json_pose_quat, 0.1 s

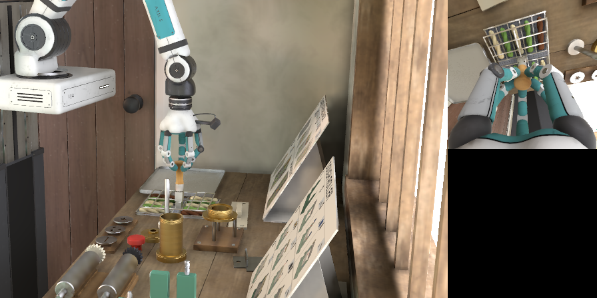R 429 44 941, 0 0 -100, -84 -54 0, 25, tips 0 -20 146, 19 -6 146, 13 17 145, -12 17 147, -20 -6 146. Base. Camera 1071 -1639 1423, -29 93 -24, 95 30 2
{"arm": {"position": [0.429, 0.044, 0.941], "rotation": [0.001, -0.876, 0.482, -0.002], "gripper": 0.025, "thumb": [0.000, -0.020, 0.146], "index": [0.019, -0.006, 0.146], "middle": [0.013, 0.017, 0.145], "ring": [-0.012, 0.017, 0.147], "little": [-0.020, -0.006, 0.146]}, "base": [0.000, 0.000, 0.000]}

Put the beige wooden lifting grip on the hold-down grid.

{"arm": {"position": [0.429, 0.043, 0.938], "rotation": [0.000, -0.816, 0.578, -0.002], "gripper": 0.010, "thumb": [0.000, -0.001, 0.135], "index": [-0.007, 0.002, 0.129], "middle": [-0.001, -0.003, 0.131], "ring": [0.003, -0.005, 0.131], "little": [0.007, 0.002, 0.129]}}
